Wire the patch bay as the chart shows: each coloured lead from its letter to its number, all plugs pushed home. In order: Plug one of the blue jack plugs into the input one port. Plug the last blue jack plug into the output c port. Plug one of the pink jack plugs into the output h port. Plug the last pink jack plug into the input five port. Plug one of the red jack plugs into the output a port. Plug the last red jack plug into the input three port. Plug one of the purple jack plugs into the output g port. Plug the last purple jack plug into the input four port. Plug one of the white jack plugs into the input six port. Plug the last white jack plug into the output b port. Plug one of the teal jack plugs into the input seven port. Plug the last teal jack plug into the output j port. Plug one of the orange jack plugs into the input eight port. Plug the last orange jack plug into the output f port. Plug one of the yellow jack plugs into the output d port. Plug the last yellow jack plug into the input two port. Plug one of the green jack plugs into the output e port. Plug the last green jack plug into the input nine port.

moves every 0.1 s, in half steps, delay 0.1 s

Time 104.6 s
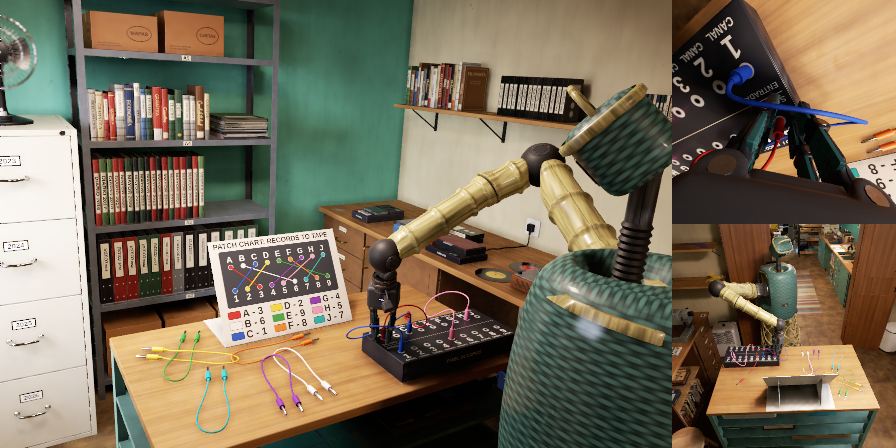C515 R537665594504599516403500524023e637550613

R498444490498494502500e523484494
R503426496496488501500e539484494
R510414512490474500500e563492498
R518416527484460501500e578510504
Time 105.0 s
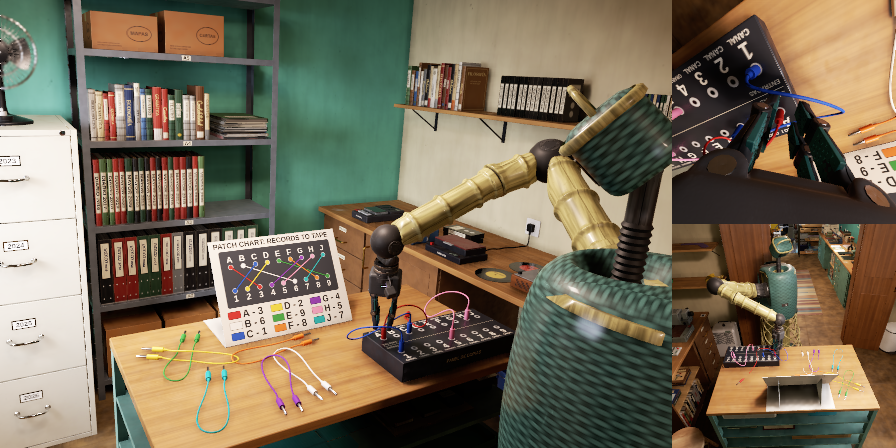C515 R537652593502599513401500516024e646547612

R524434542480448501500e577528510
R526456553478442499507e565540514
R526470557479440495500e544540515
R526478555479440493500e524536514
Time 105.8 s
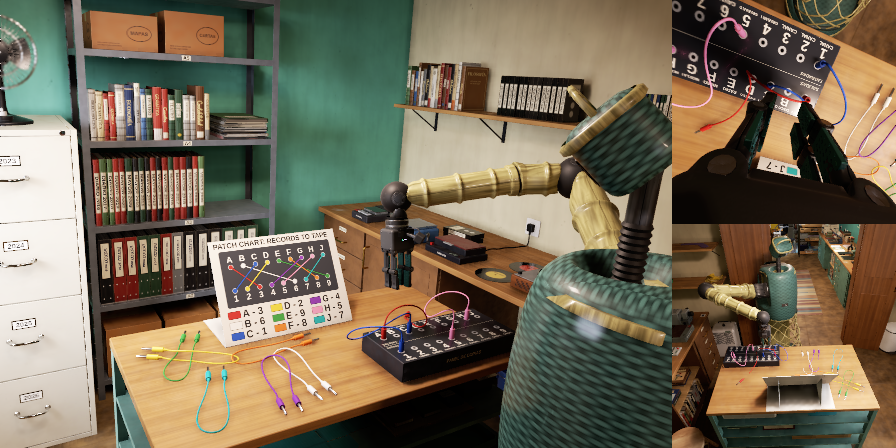C515 R549635615511598486424500435030e660559617

R517492549487438482500e459506506
R516494551489438480500e455506505
R516498551491438478500
R515498549495438479500e447470490
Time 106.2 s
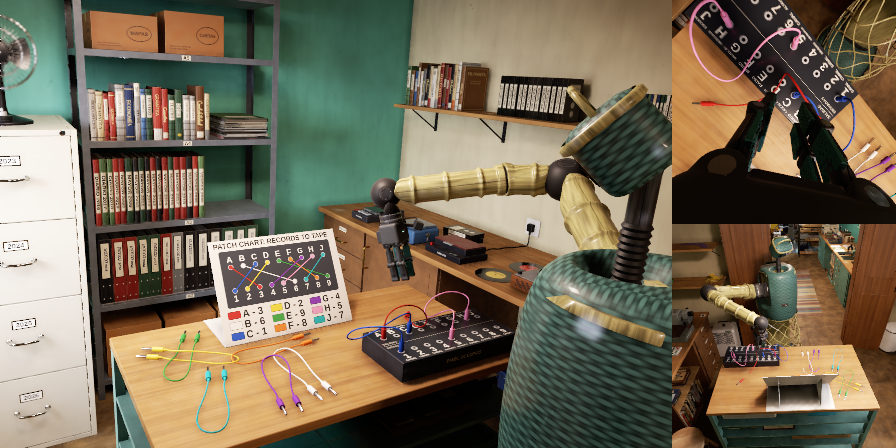C515 R553634627531594486462499408031e651560618

R513498549499438478500e439438474
R513496549501438478500e437422464
R513496549503438478500e448440470
R513498549505438479500e456446469
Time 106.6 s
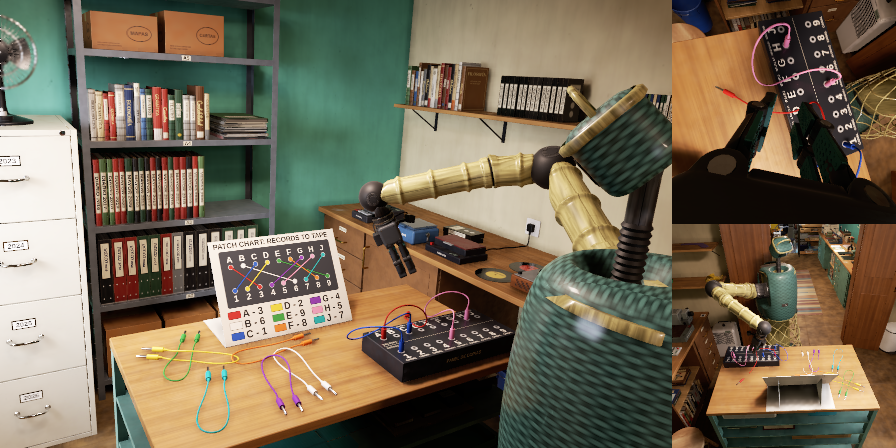C515 R556633638549587503508499400030e640547612

R515500549507438479500e468454473
R513500549511438480500e487470482
R513504547515438480500e504482490
R515510547515436482500e517488495
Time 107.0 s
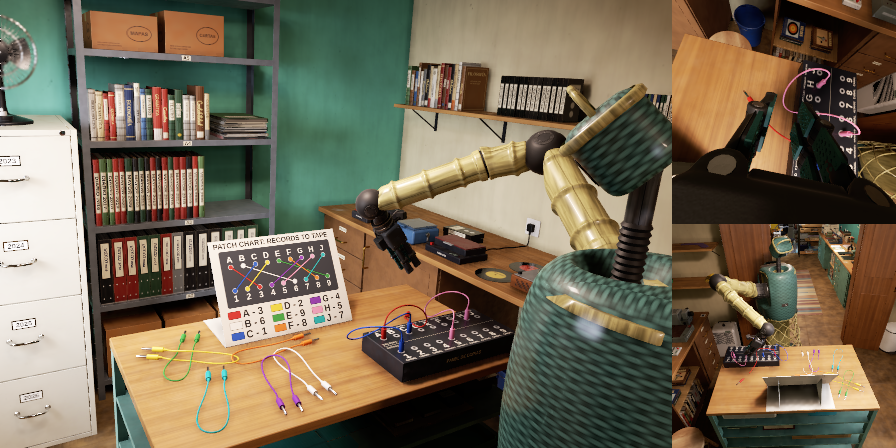C515 R559634649554578533552499415031e637541608

R517516549517436484500e529490496
R517528549518438487500e536498500
R518546551520440489500e541508506
R519566549517446493500e536522514
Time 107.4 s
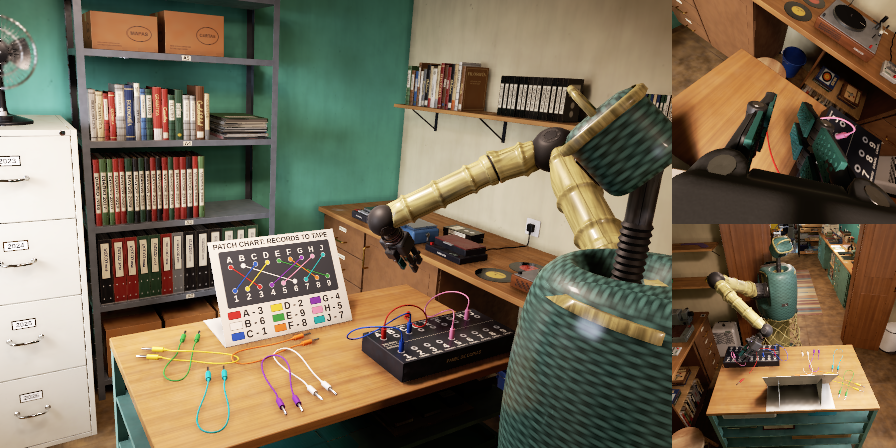C515 R562638660540566564585499448030e644541608

R514590539513460496500e519536521
R510604528510474498500e498548526
R505604517506484499500e482550525
R503592507504490501500e477544521
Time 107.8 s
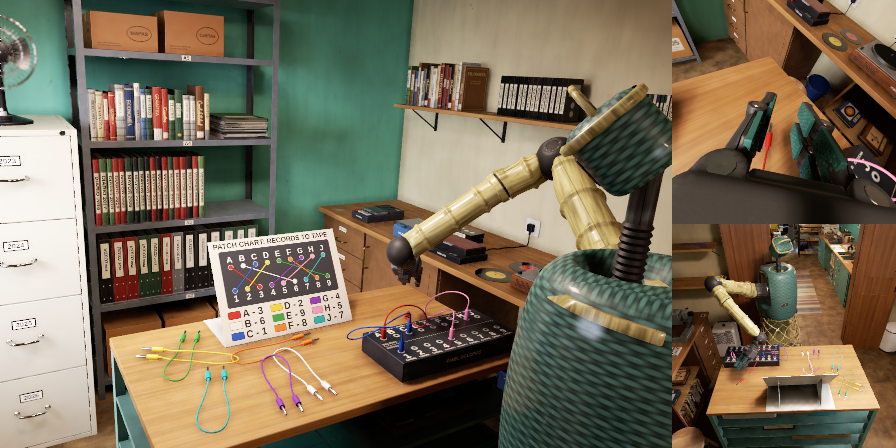C515 R565658668524558578596499471030e644550613

R502574500e477538517
R498556498e482530513
R498536500
R498520498
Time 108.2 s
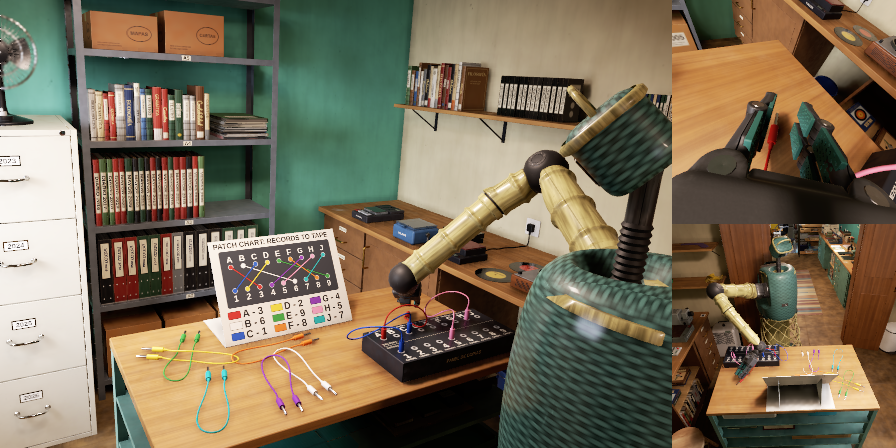C515 R565673669522557579597499474031e639557616

hold
R500500498
hold
hold
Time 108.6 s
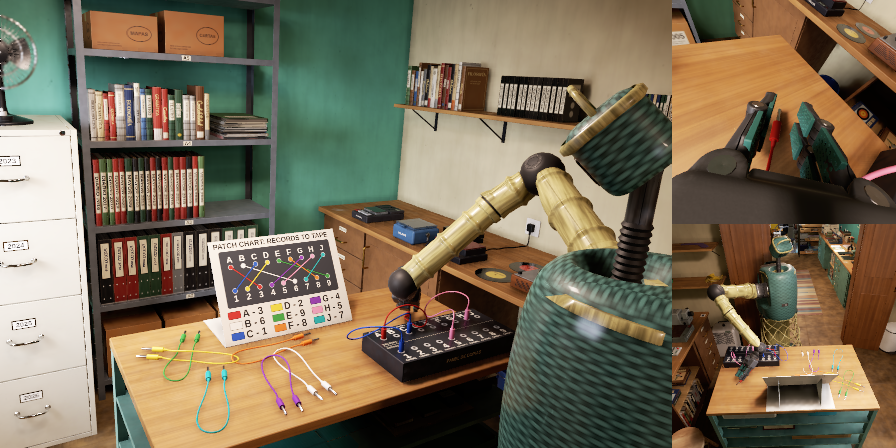C515 R565675669521557579597500474031e639557616

R498502498
R496504499
R496508499500498500500
R498510500
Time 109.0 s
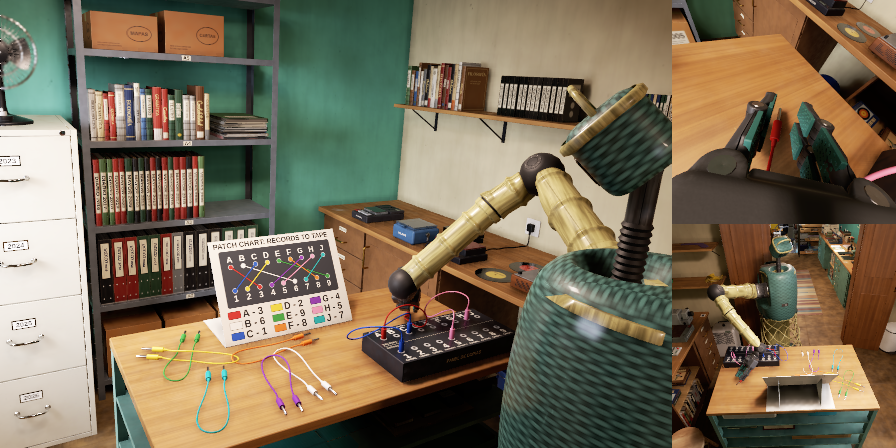C515 R565676669521557579597500474031e638557616

R500510500
R500510500
R500510500
R500510500
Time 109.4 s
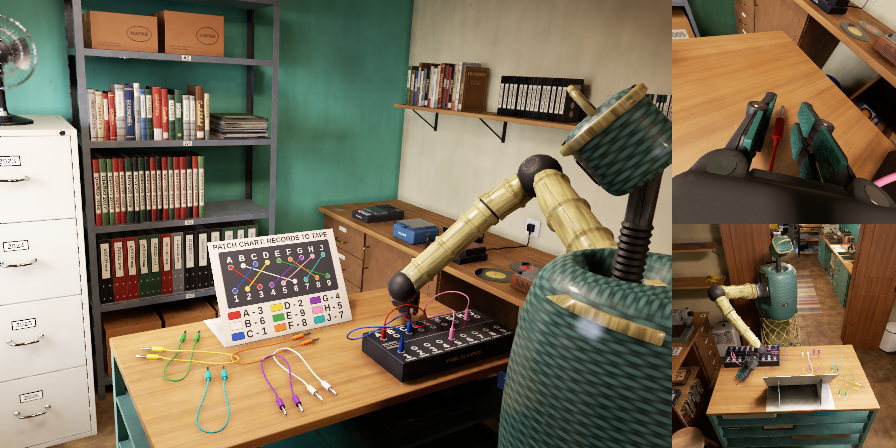C515 R565679669521557579597500475031e637559617

R500510498
R498510498e501512504
R498510500
R500500500
